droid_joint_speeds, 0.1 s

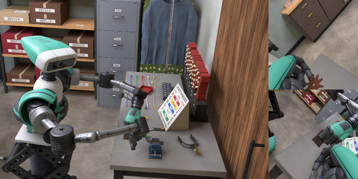R joints 105 63 -93 83 133 -86 -80, 490 -271 147, 0 7 -100, -18 98 7, 4, tips 18 33 106, 18 59 108, 7 45 64, -11 42 57, -22 41 52. L joints 88 17 -76 77 110 -75 -56, 475 -79 100, -2 -3 -100, 37 93 -4, 17, tips 17 -24 107, 17 -68 109, 6 -44 68, -9 -41 61, -21 -40 56. Torso joints 235. Base. Camera 438 -1522 1033, 4 91 -42, 100 -2 5

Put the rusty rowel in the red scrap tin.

[0.02, 0.01, 0.01, 0.01, 0.00, -0.01, 0.01, 1.00, 0.000, 0.000, 0.000, 0.000, 0.000, 0.000, 0.000, 0.000, 0.000, 0.000, 0.000, 0.000, 0.000, 0.000, 0.000, 0.12, 0.71, -0.12, 0.47, 0.13, 0.13, 0.11, 0.98, 0.000, 0.000, 0.000, 0.000, 0.000, 0.000, 0.000, 0.000, 0.000, 0.000, 0.000, 0.000, 0.000, 0.000, 0.000, -0.008, 0.000, 0.000, 0.00]
